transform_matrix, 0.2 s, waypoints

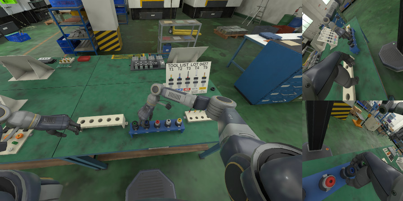R 429 -6 144, 0 0 -100, -65 76 0, 46, tips 15 17 125, 23 77 126, 6 77 126, -10 40 66, -21 39 59. L 341 374 254, 0 0 -100, -25 97 0, 40, tips 15 -19 124, 24 -74 125, 7 -74 125, -10 -40 66, -21 -39 60. Base. Camera 110 -6 741, 64 -6 -77, -9 -100 0
right matrix: -0.763 -0.646 0.000 0.429 -0.646 0.763 -0.002 -0.006 0.001 -0.001 -1.000 0.144; gripper: 0.046; thumb: 0.015 0.017 0.125; index: 0.023 0.077 0.126; middle: 0.006 0.077 0.126; ring: -0.010 0.040 0.066; little: -0.021 0.039 0.059
left matrix: -0.968 -0.251 0.000 0.341 -0.251 0.968 0.001 0.374 0.000 0.001 -1.000 0.254; gripper: 0.040; thumb: 0.015 -0.019 0.124; index: 0.024 -0.074 0.125; middle: 0.007 -0.074 0.125; ring: -0.010 -0.040 0.066; little: -0.021 -0.039 0.060
base: 0.000 0.000 0.000

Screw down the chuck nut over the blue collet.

right matrix: -0.377 -0.926 -0.001 0.429 -0.926 0.377 -0.004 -0.004 0.004 0.000 -1.000 0.144; index: 0.024 0.077 0.126; ring: -0.010 0.040 0.065
left matrix: -0.968 -0.251 0.000 0.341 -0.251 0.968 0.000 0.374 0.000 0.000 -1.000 0.253; ring: -0.010 -0.041 0.066; little: -0.021 -0.039 0.059
